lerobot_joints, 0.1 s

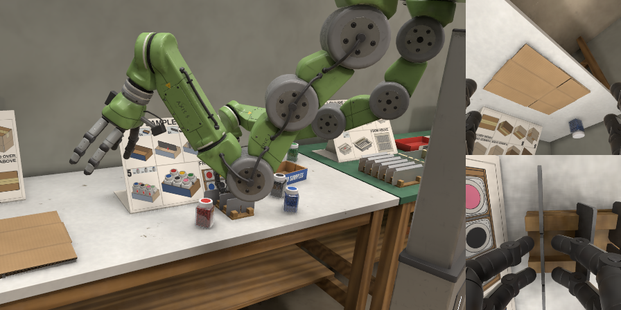R joints -18 16 33 43 144 112 1, 560 -38 60, 0 0 -100, -95 32 0, 16, tips 18 -16 147, 18 16 147, -18 16 146, -18 -16 146. L joints 37 38 -28 135 107 165 2, 477 486 302, 39 25 -89, -41 91 8, 126, tips 18 74 147, 18 -74 147, -18 -74 147, -18 74 147. Torso joints 847. Base. Camera -274 974 594, 60 -74 -30, -76 -64 7
{"right_j1.pos": -18.3, "right_j2.pos": 16.0, "right_j3.pos": 33.1, "right_j4.pos": 42.7, "right_j5.pos": 143.7, "right_j6.pos": 111.6, "right_j7.pos": 0.5, "right_grip.pos": 13, "right_thumb_x.pos": 18.4, "right_thumb_y.pos": -16.2, "right_thumb_z.pos": 146.6, "right_index_x.pos": 18.4, "right_index_y.pos": 15.8, "right_index_z.pos": 146.8, "right_middle_x.pos": -18.4, "right_middle_y.pos": 15.8, "right_middle_z.pos": 146.3, "right_ring_x.pos": -18.4, "right_ring_y.pos": -15.8, "right_ring_z.pos": 146.3, "left_j1.pos": 37.1, "left_j2.pos": 38.5, "left_j3.pos": -27.7, "left_j4.pos": 135.2, "left_j5.pos": 106.6, "left_j6.pos": 165.4, "left_j7.pos": 2.0, "left_grip.pos": 100, "left_thumb_x.pos": 18.4, "left_thumb_y.pos": 74.0, "left_thumb_z.pos": 146.6, "left_index_x.pos": 18.4, "left_index_y.pos": -74.1, "left_index_z.pos": 146.5, "left_middle_x.pos": -18.4, "left_middle_y.pos": -74.1, "left_middle_z.pos": 146.5, "left_ring_x.pos": -18.4, "left_ring_y.pos": 74.1, "left_ring_z.pos": 146.5, "t1.pos": 847.5, "forward.pos": 0.0, "left.pos": 0.0, "turn_left.pos": 0.0}

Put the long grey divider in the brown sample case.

{"right_j1.pos": -18.3, "right_j2.pos": 16.4, "right_j3.pos": 32.6, "right_j4.pos": 42.4, "right_j5.pos": 144.0, "right_j6.pos": 111.1, "right_j7.pos": 0.7, "right_grip.pos": 13, "right_thumb_x.pos": 18.4, "right_thumb_y.pos": -16.1, "right_thumb_z.pos": 146.6, "right_index_x.pos": 18.4, "right_index_y.pos": 16.1, "right_index_z.pos": 146.9, "right_middle_x.pos": -18.4, "right_middle_y.pos": 16.1, "right_middle_z.pos": 146.4, "right_ring_x.pos": -18.4, "right_ring_y.pos": -16.1, "right_ring_z.pos": 146.4, "left_j1.pos": 37.1, "left_j2.pos": 38.6, "left_j3.pos": -27.8, "left_j4.pos": 135.2, "left_j5.pos": 106.4, "left_j6.pos": 165.5, "left_j7.pos": 1.9, "left_grip.pos": 100, "left_thumb_x.pos": 18.4, "left_thumb_y.pos": 74.0, "left_thumb_z.pos": 146.6, "left_index_x.pos": 18.4, "left_index_y.pos": -74.1, "left_index_z.pos": 146.5, "left_middle_x.pos": -18.4, "left_middle_y.pos": -74.1, "left_middle_z.pos": 146.5, "left_ring_x.pos": -18.4, "left_ring_y.pos": 74.1, "left_ring_z.pos": 146.5, "t1.pos": 847.5, "forward.pos": 0.1, "left.pos": -0.1, "turn_left.pos": 0.0}
